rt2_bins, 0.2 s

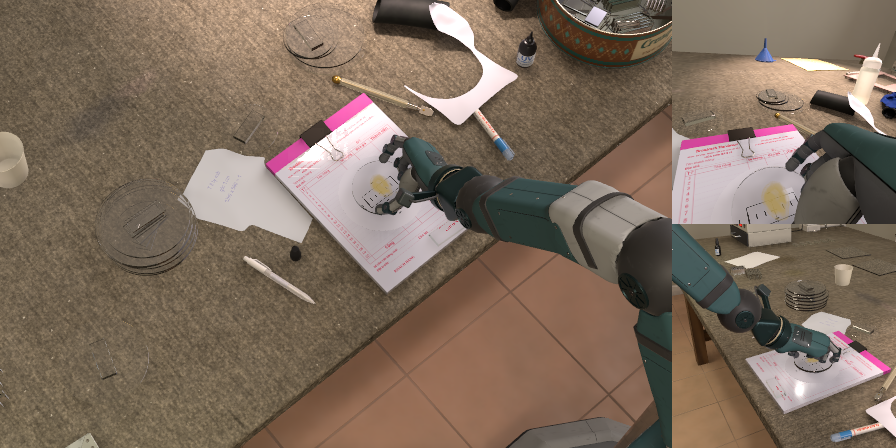R 33 -609 35, 41 -38 -83, -67 -74 1, 46, tips 16 6 123, 15 90 120, 6 45 63. Camera 593 -55 1477, -29 -34 -90, -77 64 0

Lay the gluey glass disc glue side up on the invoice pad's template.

0 128 129 123 128 128 128 173 128 128 128 128 128 128 128 128 128
